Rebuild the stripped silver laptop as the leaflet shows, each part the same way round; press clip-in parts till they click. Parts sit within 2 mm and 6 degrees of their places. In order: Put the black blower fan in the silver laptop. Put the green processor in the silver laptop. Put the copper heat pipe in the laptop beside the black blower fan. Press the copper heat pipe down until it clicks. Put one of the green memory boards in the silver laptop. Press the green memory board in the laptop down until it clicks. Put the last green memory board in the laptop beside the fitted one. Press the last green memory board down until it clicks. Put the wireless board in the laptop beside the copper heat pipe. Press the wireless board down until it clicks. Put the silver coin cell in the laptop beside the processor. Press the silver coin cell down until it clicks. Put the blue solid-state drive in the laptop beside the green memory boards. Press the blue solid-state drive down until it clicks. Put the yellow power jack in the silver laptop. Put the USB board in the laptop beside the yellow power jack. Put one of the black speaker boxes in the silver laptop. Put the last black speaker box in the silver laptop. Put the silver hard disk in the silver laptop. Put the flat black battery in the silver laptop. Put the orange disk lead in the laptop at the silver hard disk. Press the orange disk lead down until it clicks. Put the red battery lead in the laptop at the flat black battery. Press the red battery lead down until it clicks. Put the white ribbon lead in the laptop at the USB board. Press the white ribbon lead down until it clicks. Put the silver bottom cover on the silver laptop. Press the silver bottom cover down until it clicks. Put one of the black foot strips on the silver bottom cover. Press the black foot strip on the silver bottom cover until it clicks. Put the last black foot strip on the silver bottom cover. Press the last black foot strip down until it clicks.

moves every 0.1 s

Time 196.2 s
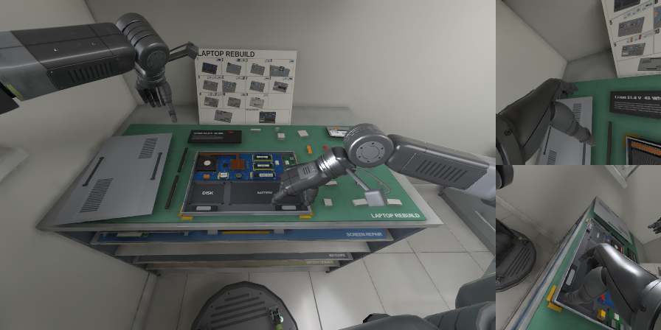C548 R534598307500600500400500498053t515501625i515593626m506544568r490540559l479539554e628553278 L441570372500600500558500419096t515512623i521394624m504394625r487393622l472396602e411521285 E489541

R499493499m500499505r500500503l500500502
Rm500499505r500500502l500500502
Rr500500502
R500499499r500500502
Rr500500502l500500502
Rt500499500i501501500m500500501
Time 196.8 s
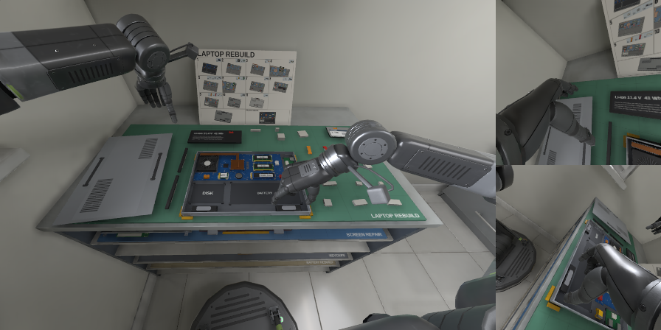C548 R534597307500600500400500498053t515500625i515593626m506543574r490540564l478539558e628552278 L441570372500600500558500419096t515512623i521394624m504394625r487393622l472396602e411521285 E489541

Rt500496500i502504500m499501512
Rt500492500i505508500m499512533
Rt500490499i507510499m499542547r500500501
Rt500492498i507507498m501555537l501500501
Rm501549517
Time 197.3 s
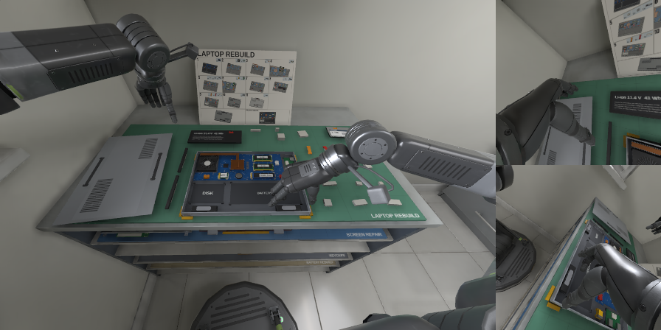C548 R534597307500600500400500498087t515490624i522604625m505579623r490540566l478539559e628552278 L441570372500600500558500419096t515512623i521394624m504394625r487393622l472396602e411521285 E489541

Rm501528502
Rt500499500
hold
hold
R503497504500502500500t500507502i500501500m500498500
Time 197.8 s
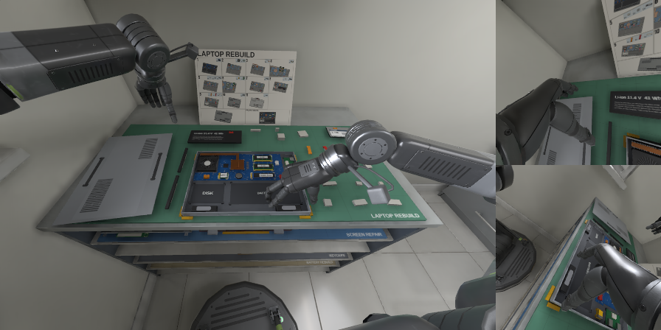C548 R534597307500600500400500498096t515488623i524601626m506606625r490540566l479539560e628552278 L441570372500600500558500419096t515512623i521394624m504394625r487393622l472396602e411521285 E489541

R508495511500506500500t500512502i500495500m500492500
R517495522500511500500t500508501i500493500m500488500
R523497530500516500500t500504500i500498499
R529498537500520500500t500502499i500498499
R532499541500522500500t500505501i500499500
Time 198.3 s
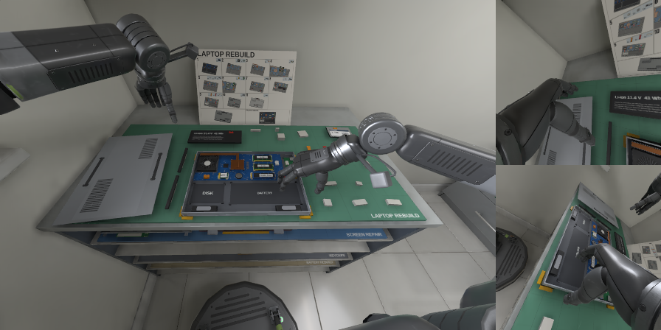C548 R543596319499600500402499519082t515498625i524596625m506595625r490540566l479539560e631552273 L441570372500600500558500419096t515512623i521394624m504394625r487393622l472396602e411521285 E489541

R534499543501523500500t500516501i500492501m500493500r500500498l500500498
R534499544501524500500t500501500i500499500m500499500r499500500l499500500
R534498544501524500500t500496499m500501500l500500501
R534498545501524500500r500500501l500500501
R535499544501524500500
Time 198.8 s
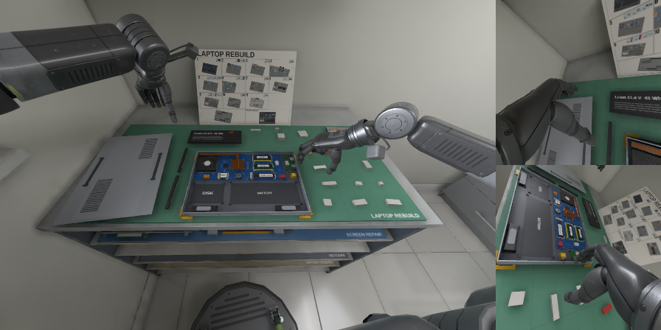C548 R559596339498600500415499553076t515502625i524593625m506593625r490540566l478539560e632552270 L441570372500600500558500419096t515512623i521394624m504394625r487393622l472396602e411521285 E489541

R534499543500523500500
R534499543500523500500
R533499544501524499500e494498513
R534499544501524499500e493498514
R533498544501524499500e491499517
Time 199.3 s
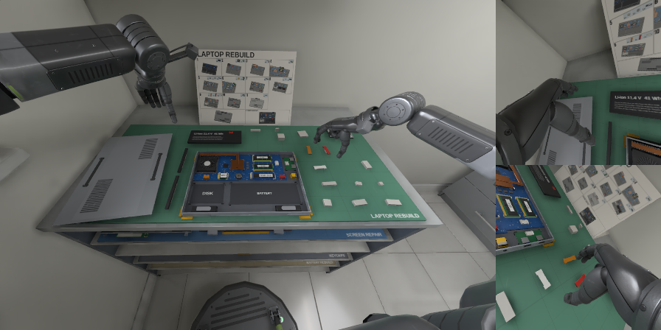C548 R579596364499600501447499585079t515500624i524594625m506594625r490540566l478539560e630552275 L440570372500600500558500419096t515512623i521394624m504394625r487393622l472396602e411521285 E489541

R533499544501523500500e490500518
R534498545501523500500
R534498545501524499500
R533498544501524499500
R530500541502522499500
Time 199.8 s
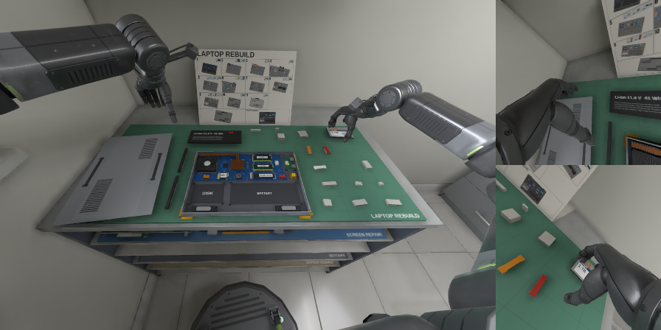C548 R596596386499600501485499599079t515500624i524594625m506594625r490540566l478539560e623552286 L440570372500600500558500419096t515512623i521394624m504394625r487393622l472396602e411521285 E489541

R526502535501519499500
R519506526501514499500
R511509516501509499500
R504507507
R501502501
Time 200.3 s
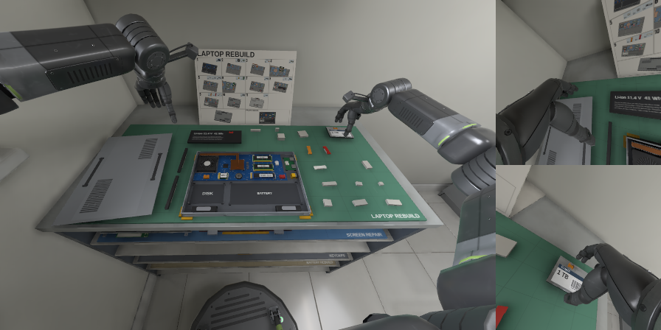C548 R605600397500600502506498600079t515500624i524594625m506594625r490540566l478539560e616553294 L440570372500600500558500419096t515512623i521394624m504394625r487393622l472396602e411521285 E489541

hold
hold
hold
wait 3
R498497499
hold
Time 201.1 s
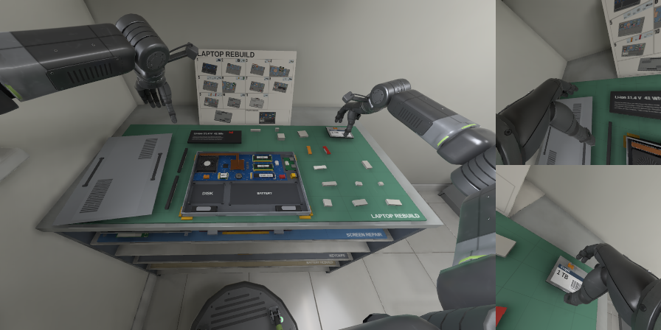C548 R605600397500600503506497600079t515500624i524594625m506594625r490540566l478539560e616553294 L440570372500600500558500419096t515512623i521394624m504394625r487393622l472396602e411521285 E489541

hold
hold
R500506500
R501513500
R501516500
R501513499
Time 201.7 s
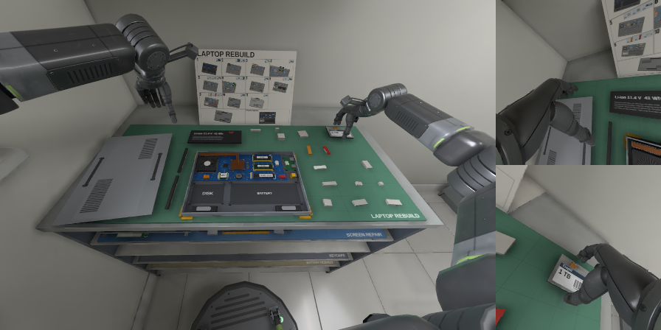C548 R606604398500600503506497600079t515500624i524594625m506594625r490540566l478539560e616555294 L440570372500600500558500419096t515512623i521394624m504394625r487393622l472396602e411521285 E489541

R500507499
hold
hold
hold
Rt500505500i500495500m500495500
hold
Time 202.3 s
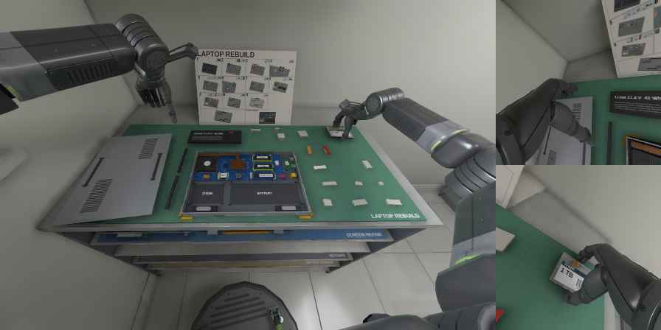C548 R606606398500600503506497600077t515501624i524593625m506593625r490540566l478539560e616556294 L440570372500600500558500419096t515512623i521394624m504394625r487393622l472396602e411521285 E489541

Rt500505500i500495500m500495500
Rt500505500i500495500m500495500
Rt500505500i500495500m500495500
Rt500501500i500499500m501500500
Rt500507500i500497500m500498499r500500499l501500499
Rt501515500i500494500m500495499r500500497l501500497
Rt501519499i499492500m500491499
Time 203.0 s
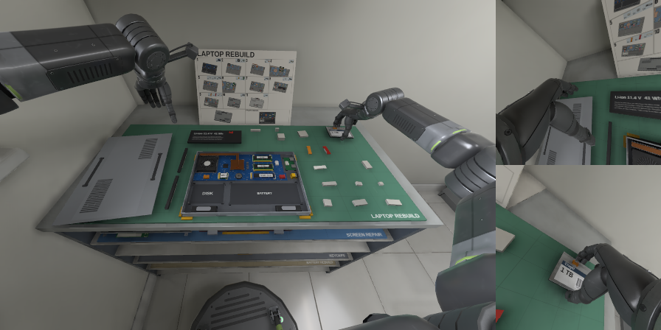C548 R606606398500600503506497600067t515505624i524587625m506587625r490540565l479539559e616556294 L440570372500600500558500419096t515512623i521394624m504394625r487393622l472396602e411521285 E489541

Ri499491500r500500497l501500497
Rt501518499i499490500m500490499r500500497l501500497
hold
Rr500500497l500500498
Rr500500497l500500498
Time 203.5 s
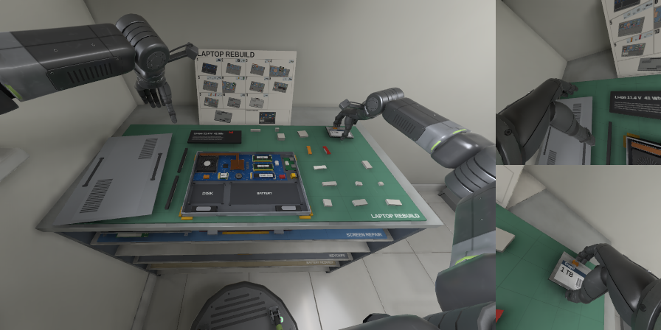C548 R606606398500600503506497600065t515507624i523587625m507587625r491540560l479539554e616556294 L440570372500600500558500419096t515512623i521394624m504394625r487393622l472396602e411521285 E489541

hold
R499497498
R498491498t501519499r499501498l500501499
R496483497e501492499
R485477490e505489495
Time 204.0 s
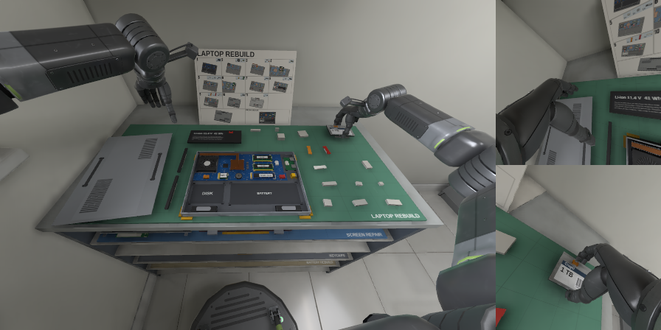C548 R605603397500600503506497600065t515507624i523587625m507587625r490540557l479540552e616554294 L440570372500600500558500419096t515512623i521394624m504394625r487393622l472396602e410521284 E489541

R472476482r500501499l500501499
R459482474499500500500
R451490470498499500500
R448495469r500502499l500501499
R447497468
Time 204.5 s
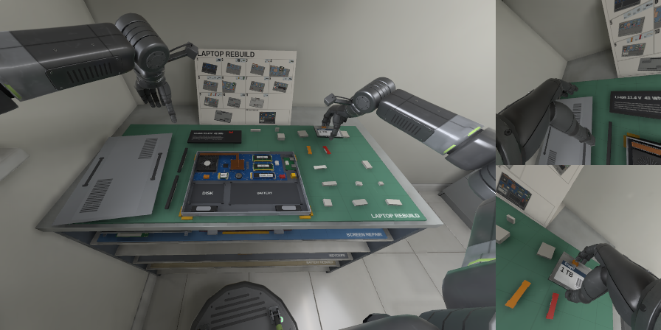C548 R583597385500600502505498600065t515507624i523587625m507587625r490542556l478542551e620551290 L440570372500600500558500419096t515512623i521394624m504394625r487393622l472396602e411521285 E489541

R447498467498499500500e499497501
R448498468e495496506
R447497468e492496509
R447497468499499501500
R448497468498499501500
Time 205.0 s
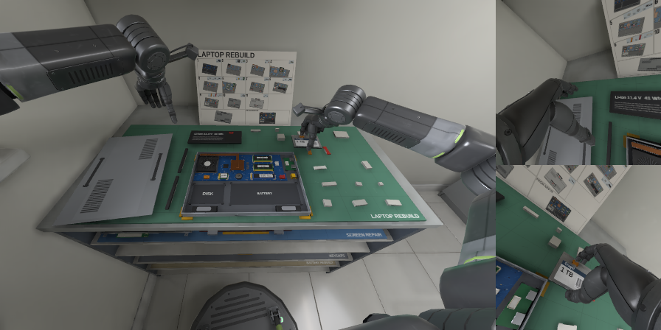C548 R557597369500600500504500600065t515507624i523587625m507587625r490543556l478542550e618551293 L441570372500600500558500419096t515512623i521394624m504394625r487393622l472396602e411521285 E489541

R448498468498499500500
R448498468498499500500
R448498468e476496522
R448497467498499500500e473495523
R447497467e467496525
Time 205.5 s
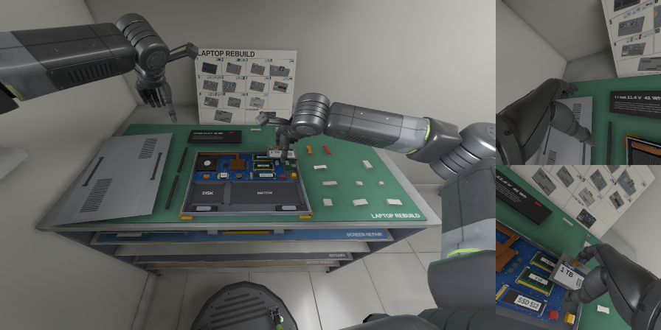C548 R532596354500600497503503600065t515507624i523587625m507587625r490543556l478542550e608549302 L441570372500600500558500419096t515512623i521394624m504394625r487393622l472396602e411521285 E489541

R447497468499498500500e462497525
R447498468499498500500e460498524
R448497468498499500500e456498523
R448498468e451498522
R449498468498499500500e449498519
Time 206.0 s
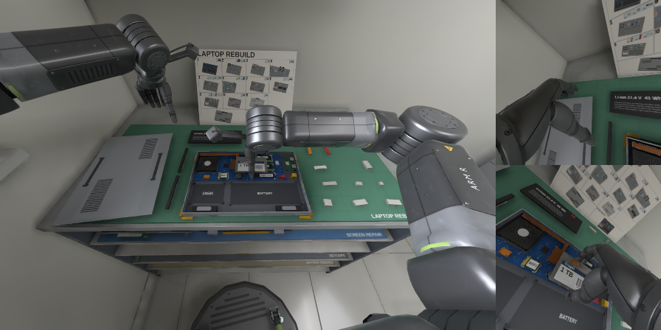C548 R505596338500600495501505600065t515507624i523587625m507587625r490543556l478542550e587548314 L441570372500600500558500419096t515512623i521394624m504394625r487393622l472396602e411521285 E489541

R449498468e446498515
R448497468e444498512
R449499468499499500500e442500508
R452503470e447503505
R459507474499499501500e454498501
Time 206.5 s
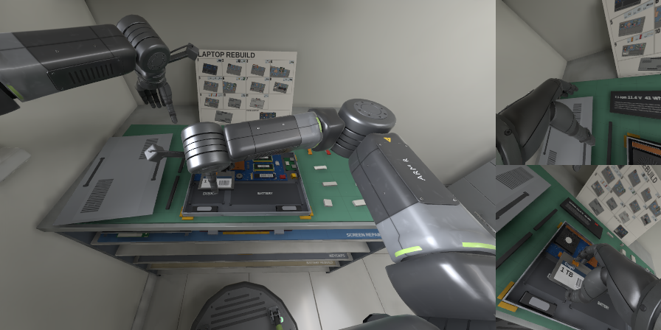C548 R480597323500600493500507600065t515507624i523587625m507587625r490543556l478542550e560548320 L441570372500600500558500419096t515512623i521394624m504394625r487393622l472396602e411521285 E489541

R473512483e470494499
R487514491e485496499
R497510496
hold
hold
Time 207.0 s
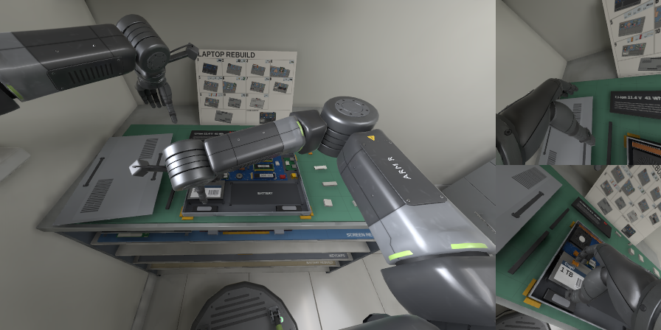C548 R475601320500600493499507600065t515507624i523587625m507587625r490543556l478542550e551547320 L441570372500600500558500419096t515512623i521394624m504394625r487393622l472396602e411521285 E489541

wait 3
R501499500
R503499500
hold
R502499499
hold
hold
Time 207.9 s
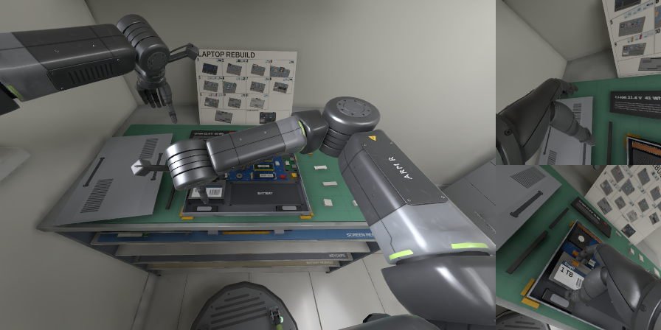C548 R476602320499600493499507600065t515507624i523587625m507587625r490543556l478542550e552547320 L441570372500600500558500419096t515512623i521394624m504394625r487393622l472396602e411521285 E489541

R499500499500500499500
R498502499
R499504499
R500505499
R501504499
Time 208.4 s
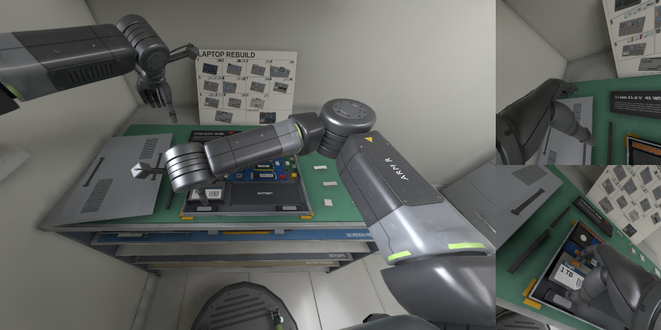C548 R475604320501600492499508600065t515507624i523587625m507587625r490543556l478542550e551548320 L441570372500600500558500419096t515512623i521394624m504394625r487393622l472396602e411521285 E489541

R501503500
R501501500500499500500
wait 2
R501500499t500514499i500493500m499493499
Rt500505500i500498500m500498500
Rt500499500i500501500m500501500
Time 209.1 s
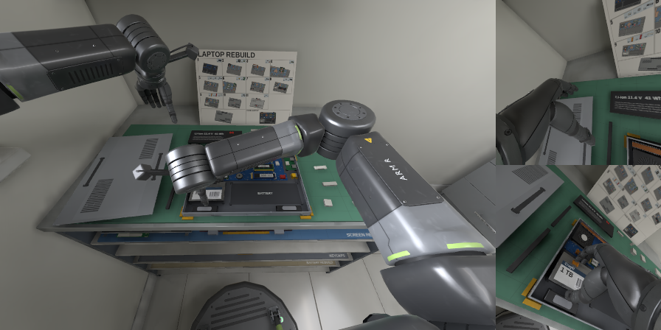C548 R475605320501600493498507600066t515506624i524587625m506587625r490543556l478542550e551549320 L441570372500600500558500419096t515512623i521394624m504394625r487393622l472396602e411521285 E489541

R500498499t500499500i500502500
R500494499t500498500i500502500m500502500
R500490498t500497500i500502500m500502500
R501485499t500494500i500505500m500506500r500499501l500499501
R501483499t500495500m500505500r500499502l501497503
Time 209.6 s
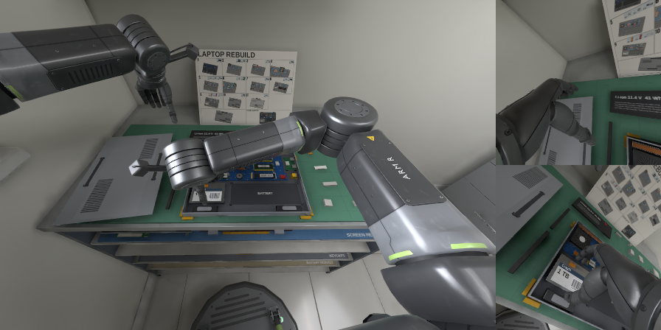C548 R475601320501600493498507600076t515501624i524592625m506592625r490542556l478541551e551547320 L441570372500600500558500419096t515512623i521394624m504394625r487393622l472396602e411521285 E489541

R501485499t500497500r500498506l500499504
R500488499r500499504l501498504
Rl501499505
Rr500500502
R501499499l500501503
